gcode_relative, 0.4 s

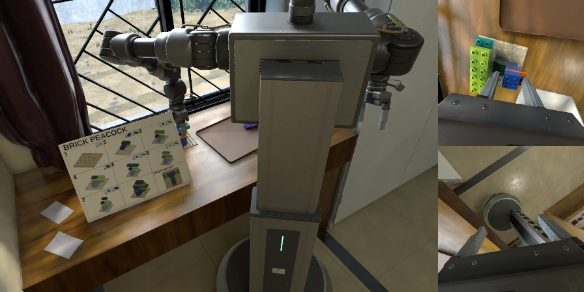R 251 -313 217, -35 1 -94, -87 -37 32, 110. L 311 458 89, 0 0 -100, -79 -61 0, 47. Base. Camera -810 65 924, 77 15 -63, 15 -99 -5

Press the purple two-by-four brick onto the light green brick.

T2 G91 G1 X14.9 Y-28.0 Z30.0 A-0.2 B-0.1 C-0.2 S47.4
